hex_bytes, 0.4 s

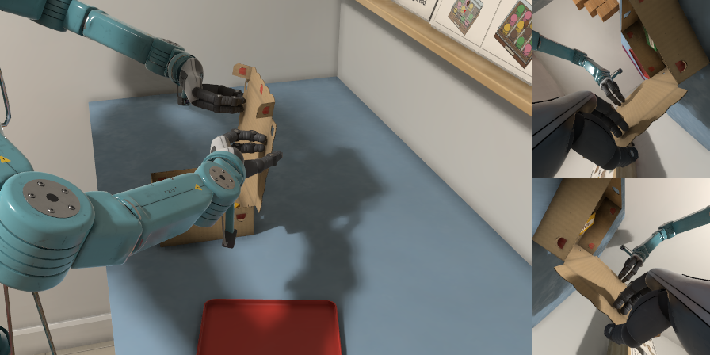R -2 497 988, 75 15 64, -63 -8 77, 27, tips 15 26 124, 21 67 125, 4 68 125. L -52 498 1195, 96 15 -24, 23 8 97, 27, tips 15 -26 125, 21 -68 125, 4 -68 125. Base. Camera 1475, 0 48 87, 100 0 0

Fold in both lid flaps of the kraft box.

80A8E2846A4B7FC7F7D4D8008008008008008008008008008097358485AF7FF803D2E800800800800800800800800800800800800
